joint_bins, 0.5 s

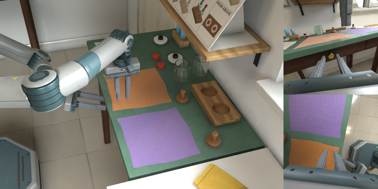R joints 105 32 -102 75 -77 89 -48, 718 -237 859, 0 0 -100, -100 1 0, 26. L joints 48 9 -81 108 -24 -80 75, 655 -125 737, 94 -25 -23, -26 -97 0, 46. Torso joints 513. Base. Camera 502 -1188 1720, 22 72 -66, 96 -29 1

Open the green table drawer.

128 128 128 128 128 128 128 51 130 127 128 119 130 137 131 86 128 128 128 128
